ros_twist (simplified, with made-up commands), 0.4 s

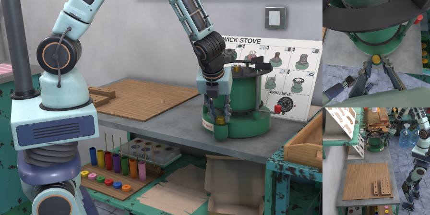R 498 -13 952, 29 39 -87, 82 -57 2, 30. Base. Camera -42 -1182 1408, 27 91 -31, 95 -30 -5

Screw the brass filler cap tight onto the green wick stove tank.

twist: {linear: {x: -0.003, y: 0.007, z: 0.002}, angular: {x: 0.01, y: 0.00, z: -1.17}}
gripper: {position: 0.027}
cmd_vel: {linear: {x: 0.000, y: 0.000}, angular: {z: 0.000}}
